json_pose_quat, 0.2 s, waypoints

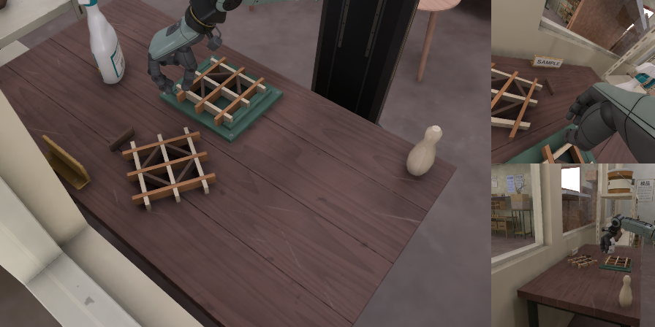R 479 -239 87, 2 2 -100, 47 -88 -1, 18, tips 20 37 148, 31 74 150, 8 75 150, -14 48 79. Base. Camera 1016 297 777, -50 -33 -80, -53 85 -2
{"arm": {"position": [0.479, -0.239, 0.087], "rotation": [0.008, -0.970, -0.241, -0.012], "gripper": 0.018, "thumb": [0.020, 0.037, 0.148], "index": [0.031, 0.074, 0.150], "middle": [0.008, 0.075, 0.150], "ring": [-0.014, 0.048, 0.079]}, "base": [0.000, 0.000, 0.000]}

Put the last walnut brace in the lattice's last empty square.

{"arm": {"position": [0.516, -0.253, 0.089], "rotation": [0.002, -0.984, -0.172, -0.040], "gripper": 0.019, "thumb": [0.019, 0.037, 0.148], "middle": [0.008, 0.074, 0.150], "ring": [-0.014, 0.048, 0.080]}}
